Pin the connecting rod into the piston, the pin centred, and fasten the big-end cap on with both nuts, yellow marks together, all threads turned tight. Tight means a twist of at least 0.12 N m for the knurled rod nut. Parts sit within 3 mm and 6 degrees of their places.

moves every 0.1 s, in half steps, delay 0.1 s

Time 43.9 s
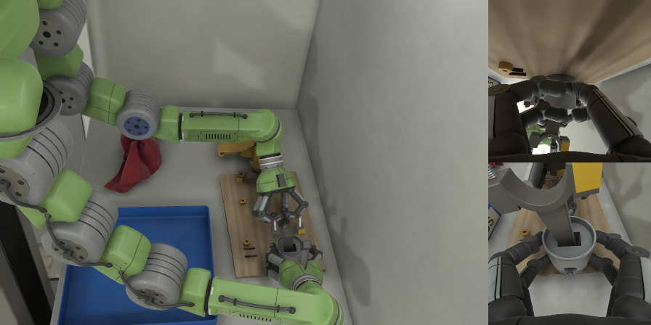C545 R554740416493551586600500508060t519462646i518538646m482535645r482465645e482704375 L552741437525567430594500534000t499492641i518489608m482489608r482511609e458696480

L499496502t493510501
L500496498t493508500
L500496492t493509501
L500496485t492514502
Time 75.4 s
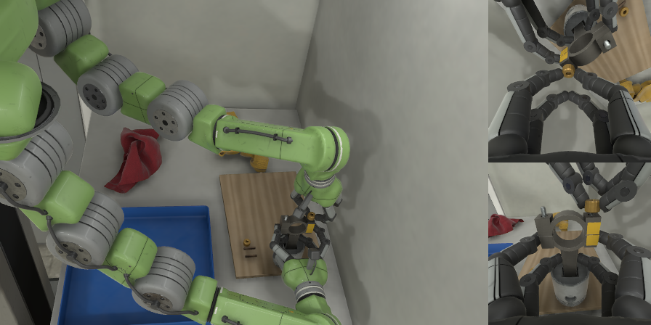C545 R555723418491509599600500509066t518458646i518541646m482517646r482483646e486701371 L564705424520594526422500563011t519512646i518484646m482493646r482504646e485662444

Ri501457485m501466482r501536481 L505502495500594500500
Ri501458485m501466482r501536481 L503502495500578500500
Ri501457485m501466482r501536481 L501502498500556500500t500493497i501510497m500510495r500489495
Ri501458485m501466482r501536481 L500502500502532500500t500498499i500504499m500504498r500496498
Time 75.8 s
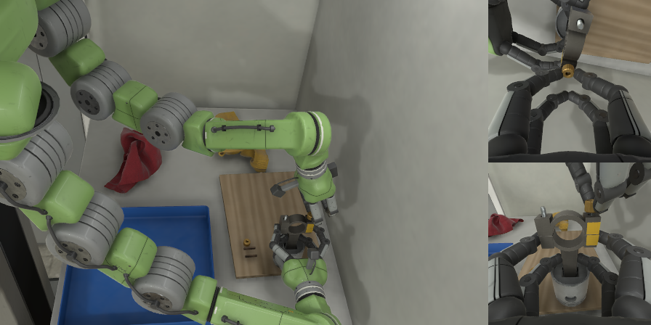C545 R555723418491510599600500509066t518458646i518541646m482517646r482483646e486701371 L565705422532594507477500597011t519512646i518484646m482493646r482504646e481673449

Ri501458485m501466482r501536481 L498500499t500501500i500500499m500499500r500501500
Ri501457485m501466482r501536481 L482502488499502502500t500502500i500499500m500499500
Ri501458485m501467482r501536481 L473502476499500504500t500502500i500499500m500498500r500502500
Ri501458485m501467482r501536481 L494500483t500502500i500498500m500498500r500502500
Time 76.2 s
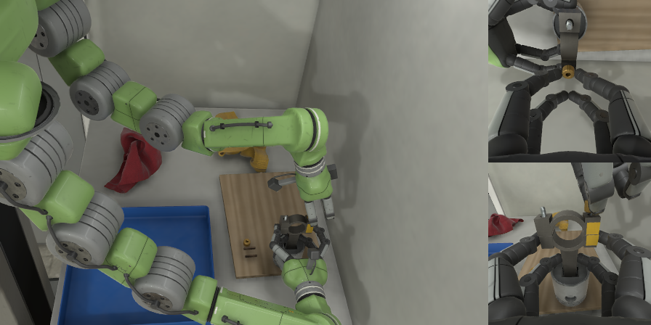C545 R555723418491510599600500509066t518458646i518541646m482516646r482483646e486701371 L564705420532595503491500600015t519514646i518483646m482491646r482506646e480675450

Ri501458485m501467482r501536481 L520498497t500503500i500495500m500494500r500506500
R497508503i501458485m501466482r501535481 L536498503t499504499i500496500m500492500r500511500
Ri501457486m501466482r501535481 L536498503t499502499i500498500
Ri501457486m501466482r501536481e500498502 L521498524498500499500t499500499i500501500m500495500e515504511
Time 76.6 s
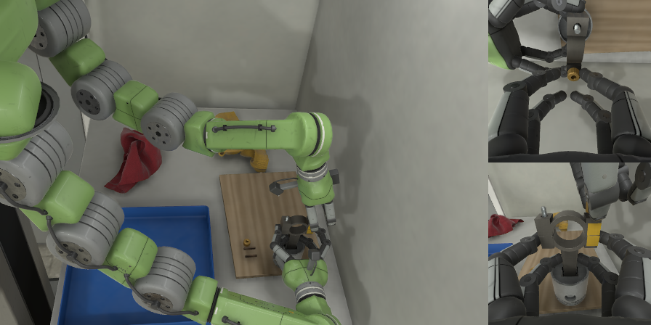C545 R555723418491509599600501509066t518459646i518541646m482517646r482483646e486701371 L567705418531595504491499600025t519521647i518479646m482487646r482511646e482671448

Ri501457486m501466482r501536481 L501498543t500499500i500503501
Ri501457486m501466482r501536481 L480500534t500498500
Ri501457486m501466482r501536481 L468500510r500501500
Ri501458486m501467483r501536481 L461502502i500503499
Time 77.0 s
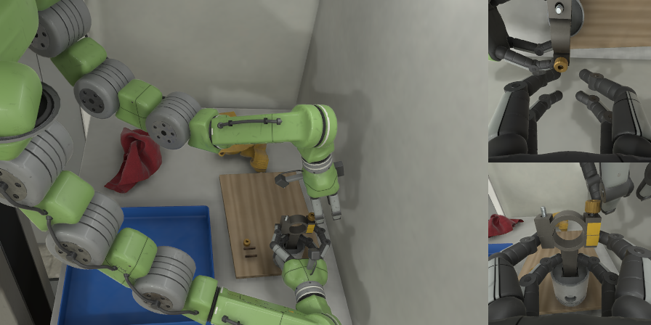C545 R555723418491509599600501509066t518458646i518541646m482516646r482483646e486701371 L568705424532595502491500600025t518520646i518479647m482482646r482517646e482674451

Ri501458486m501467483r501536481 L463502499i500507498
Ri501458486m501467482r501536481 L479502481i500510497
Ri501458486m501466482r501536481 L498500461i500509498
Ri501458486m501467482r501536481 L517500471i500502499
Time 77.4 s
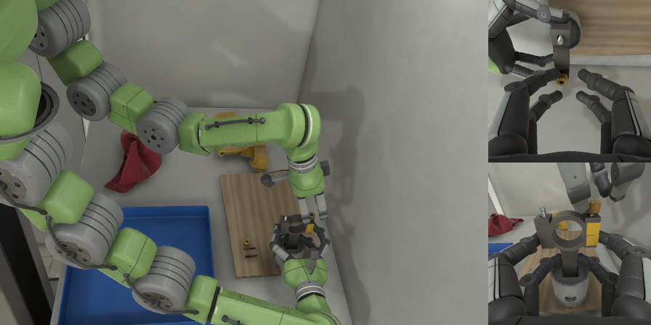C545 R555723418491510599600500509066t518458646i518541646m482517646r482483646e486701371 L561705422532595503491500600021t518518646i518481646m482482646r482518646e478678451

Ri501458486m501467483r501536481 L529500493i500499500
Ri501458486m501466482r501536481 L534500504t500500501i500498501
Ri501458486m501466482r501536481 L534498504i500498501
Ri501457486m501467483r501536481 L521498524t500497500
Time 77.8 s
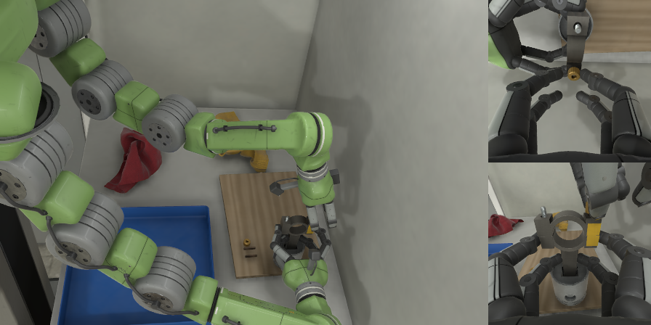C545 R555723418491509599600501509066t518458646i518541646m482517646r482483646e487701371 L567705418531595503491500600021t519521647i518483646m482482646r482518646e482673448

Ri501458486m501467483r501536481 L501500543
Ri501458486m501467483r501536481 L479500532
Ri501458486m501467483r501536481 L468498510
Ri501458486m501467483r501536481 L461500500
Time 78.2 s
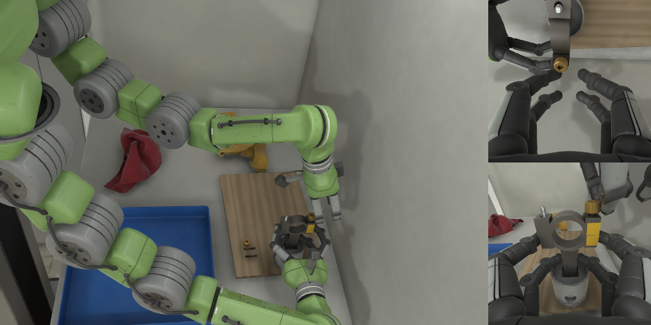C545 R555723418491509599600500509066t518458646i518540646m482516646r482483646e486701371 L568705424532595503491500600021t519518647i518480647m482482646r482518646e482674451

L463502499i500506498
Ri501458486m501466482r501536481 L479502481i500509498
Ri501458486m501467483r501536481 L496500462i500509498
Ri501458486m501467483r501536481 L515500471i500503499
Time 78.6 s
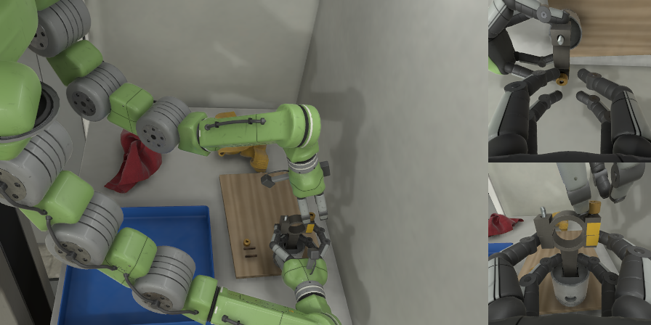C545 R555723418491510599600500509066t518458646i518541646m482517646r482483646e486701371 L561705422532595503491500600021t519518647i518481647m482482646r482518646e478677451

Ri501458486m501467483r501536481 L529500493i500499500
Ri501458486m501466482r501536481 L536498503
L534498504
Ri501457486m501467483r501536481 L521500524
